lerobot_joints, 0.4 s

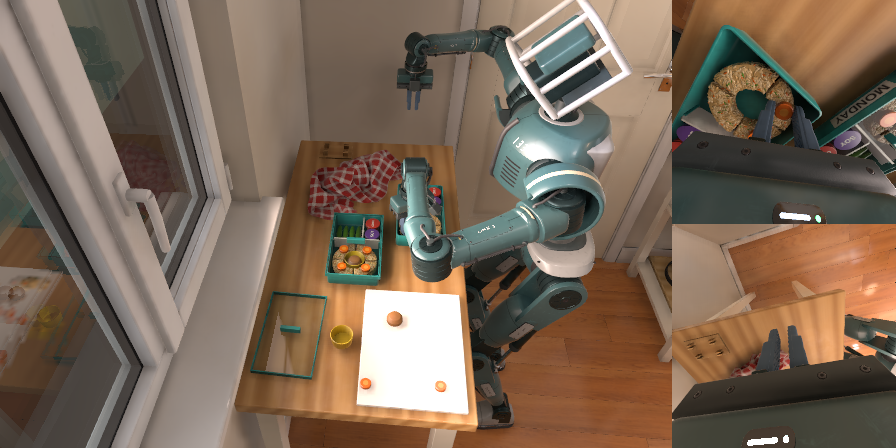R joints 120 84 -108 115 -83 100 -58, 359 -401 154, -1 0 -100, -100 1 1, 13. L joints 81 27 -89 115 -98 90 27, 363 55 40, 0 0 -100, 87 49 0, 25. Torso joints 417. Base. Camera 438 1136 1099, 9 -71 -70, -100 -10 -3
{"right_j1.pos": 119.8, "right_j2.pos": 84.2, "right_j3.pos": -108.1, "right_j4.pos": 115.2, "right_j5.pos": -82.5, "right_j6.pos": 99.6, "right_j7.pos": -58.1, "right_grip.pos": 11, "left_j1.pos": 81.0, "left_j2.pos": 27.4, "left_j3.pos": -89.0, "left_j4.pos": 115.1, "left_j5.pos": -98.4, "left_j6.pos": 90.5, "left_j7.pos": 26.6, "left_grip.pos": 23, "t1.pos": 416.7, "forward.pos": 0.0, "left.pos": 0.0, "turn_left.pos": 0.0}

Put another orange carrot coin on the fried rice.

{"right_j1.pos": 119.8, "right_j2.pos": 84.2, "right_j3.pos": -108.1, "right_j4.pos": 115.2, "right_j5.pos": -82.5, "right_j6.pos": 99.6, "right_j7.pos": -58.1, "right_grip.pos": 11, "left_j1.pos": 81.6, "left_j2.pos": 27.5, "left_j3.pos": -88.3, "left_j4.pos": 115.3, "left_j5.pos": -97.5, "left_j6.pos": 90.9, "left_j7.pos": 26.7, "left_grip.pos": 35, "t1.pos": 416.8, "forward.pos": 0.0, "left.pos": 0.0, "turn_left.pos": 0.0}
